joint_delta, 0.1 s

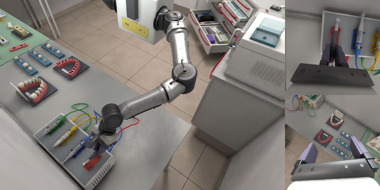R joints 55 117 -33 112 -44 63 -43, 348 -502 1294, 63 40 -67, 67 -72 19, 94. L joints 85 44 -94 72 -109 53 34, 721 342 973, 54 -2 -84, -3 -100 0, 18. Torso joints 337. Base. Camera 828 646 1688, -49 -38 -79, -63 78 1

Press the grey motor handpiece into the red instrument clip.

L490437505402502497501482 B500500500
